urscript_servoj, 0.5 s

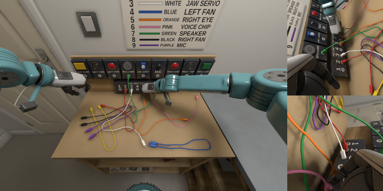R joints 98 25 -109 88 47 -26 -2, 639 -35 57, 63 -9 -77, 14 99 0, 0, tips 14 37 124, 17 57 126, 6 36 72. L joints 63 67 -37 130 69 -74 -9, 489 267 196, 35 24 -91, -57 82 0, 11, tips 16 -29 124, 15 -66 126, 6 -43 74. Torso joints 238. Base. Head 0 46. Camera 176 0 494, 70 0 -72, 0 -100 0
servoj([1.7089, 0.4359, -1.8959, 1.5277, 0.8236, -0.4548, -0.0365]) # right
rq_move(255) # right
set_thumb([0.014, 0.037, 0.124]) # right
set_index([0.017, 0.057, 0.126]) # right
set_middle([0.006, 0.036, 0.072]) # right
servoj([1.1078, 1.1733, -0.6509, 2.2639, 1.2066, -1.2873, -0.1498]) # left
rq_move(226) # left
set_thumb([0.016, -0.029, 0.124]) # left
set_index([0.015, -0.066, 0.126]) # left
set_middle([0.006, -0.043, 0.074]) # left
set_torso([0.238])
set_base([0.000, 0.000, 0.0000])
set_head([-0.0002, 0.8009])

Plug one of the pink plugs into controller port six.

servoj([1.7100, 0.4338, -1.8984, 1.5159, 0.8270, -0.4501, -0.0417]) # right
set_thumb([0.018, 0.062, 0.113]) # right
set_index([0.021, 0.029, 0.112]) # right
set_middle([0.005, 0.036, 0.072]) # right
servoj([1.1083, 1.1714, -0.6519, 2.2615, 1.2059, -1.2878, -0.1510]) # left
rq_move(227) # left
set_thumb([0.016, -0.028, 0.124]) # left
set_head([0.0019, 0.8010])
